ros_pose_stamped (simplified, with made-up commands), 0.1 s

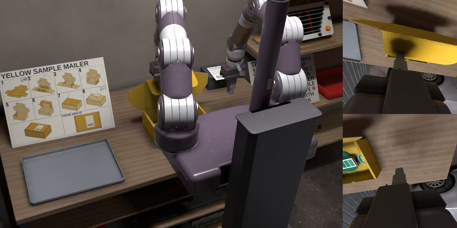R 456 -254 1012, 1 1 -100, -2 -100 -1, 0. L 487 43 1071, 0 0 -100, 1 -100 0, 0. Base. Camera -860 650 2050, 72 -35 -60, -41 -91 3
right_pose: {position: {x: 0.4560, y: -0.2537, z: 1.0116}, orientation: {x: -1.000, y: 0.008, z: -0.003, w: 0.003}}
right_gripper: {position: 0.0000}
left_pose: {position: {x: 0.4867, y: 0.0432, z: 1.0711}, orientation: {x: 1.000, y: 0.005, z: -0.002, w: 0.001}}
left_gripper: {position: 0.0000}
base: {forward: 0.0000, left: 0.0000, turn_left: 0.000}

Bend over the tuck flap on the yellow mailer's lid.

right_pose: {position: {x: 0.4563, y: -0.2537, z: 1.0113}, orientation: {x: -1.000, y: 0.008, z: -0.002, w: 0.003}}
left_pose: {position: {x: 0.4883, y: 0.0435, z: 1.0661}, orientation: {x: 1.000, y: 0.003, z: -0.003, w: 0.001}}
base: {forward: 0.0000, left: 0.0001, turn_left: 0.000}
